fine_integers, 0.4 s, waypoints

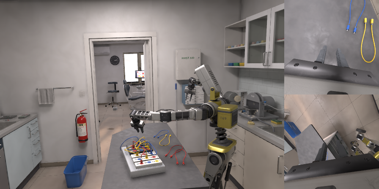R 419 -221 289, 24 0 -97, -88 -42 -22, 32. L 528 410 97, 17 -50 -85, -96 -28 -2, 32. Base. Camera -643 1641 679, 67 -73 -15, -74 -67 -4
41876,-22129,28880,-25245,16072,-3135,3162,52808,40983,9709,22015,-16580,6481,3162,0,0,0

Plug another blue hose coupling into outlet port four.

41895,-22142,28867,-25248,16074,-3128,3162,54560,43982,4317,21548,-16158,6788,3162,-8,-1,-1
